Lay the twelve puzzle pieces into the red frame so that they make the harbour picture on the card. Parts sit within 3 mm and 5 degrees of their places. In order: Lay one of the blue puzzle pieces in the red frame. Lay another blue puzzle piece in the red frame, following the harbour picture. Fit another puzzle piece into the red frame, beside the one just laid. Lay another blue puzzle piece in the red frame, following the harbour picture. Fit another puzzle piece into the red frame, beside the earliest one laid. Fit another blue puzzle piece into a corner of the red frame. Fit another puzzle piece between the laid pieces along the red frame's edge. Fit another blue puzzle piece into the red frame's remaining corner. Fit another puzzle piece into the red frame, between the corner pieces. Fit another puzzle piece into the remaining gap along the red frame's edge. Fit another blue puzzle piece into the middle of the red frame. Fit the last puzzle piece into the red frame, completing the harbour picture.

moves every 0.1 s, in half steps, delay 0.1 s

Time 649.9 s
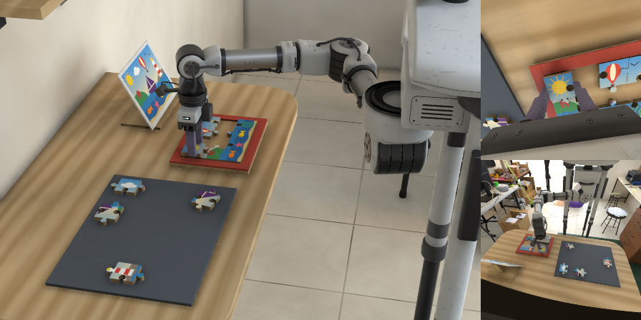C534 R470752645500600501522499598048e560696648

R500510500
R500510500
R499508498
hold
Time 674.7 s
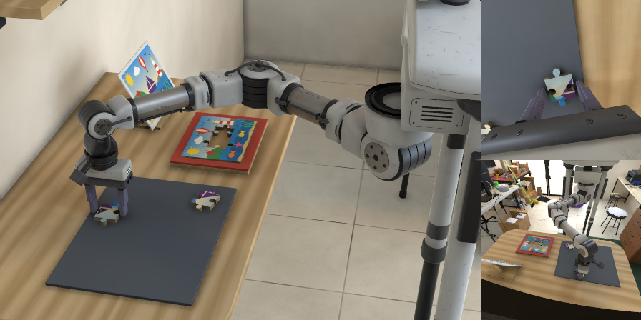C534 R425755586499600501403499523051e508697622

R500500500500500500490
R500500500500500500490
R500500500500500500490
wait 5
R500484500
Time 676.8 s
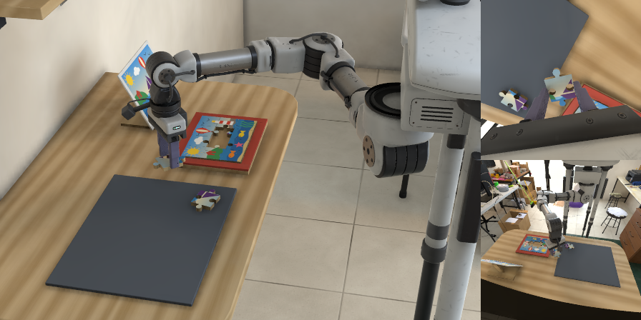C534 R458746625500600501459499591048e547690644

R578500590499572498500e585504515
R571502586499562498500e578500510
R564506576502548499500e564500505
R550508558502528499500e552500502
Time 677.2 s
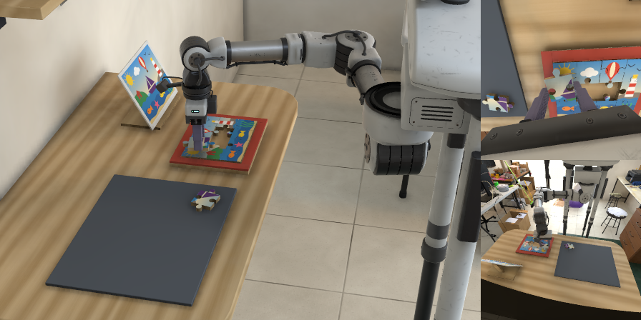C534 R474746644500600500509500600048e565691648

R536510543500512500500
R522510527
R514512516
R505512506
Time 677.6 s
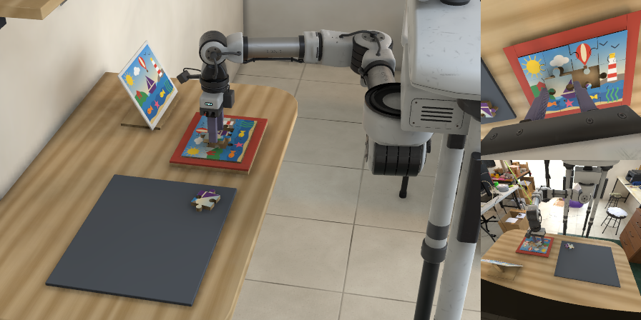C534 R483748654500600500523500597048e573692648

R501510502
R500506500
R500502500
hold
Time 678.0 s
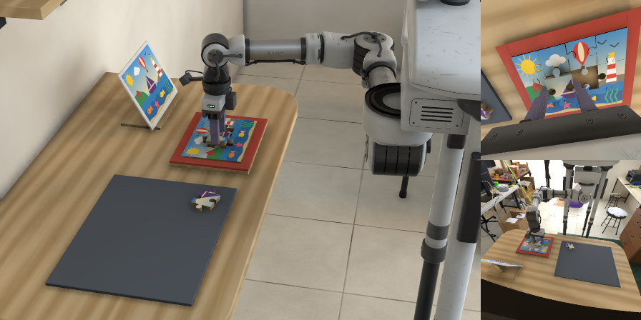C534 R484750655500600500522500597048e574693648

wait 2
R500504500502500499500
R500508500502498499500
R500508500
R500506500
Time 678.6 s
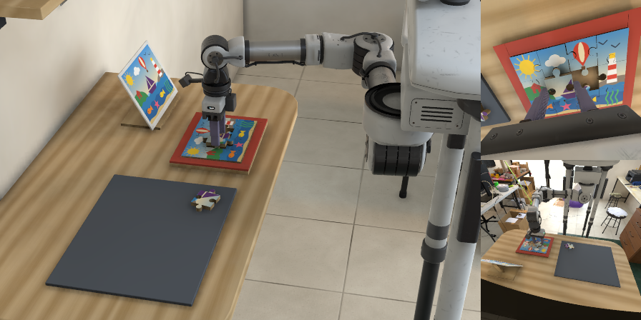C534 R484751655501600501522499598048e574693648

R500506500
R500508500
R500510500
R500512500
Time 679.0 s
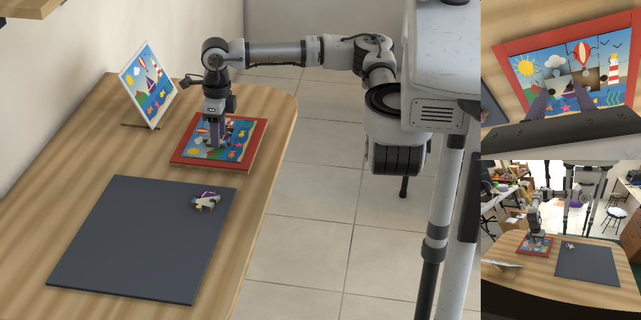C534 R484752655500600501521499598048e574694648

hold
hold
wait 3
R500500500502500499510
R500500500502500499507
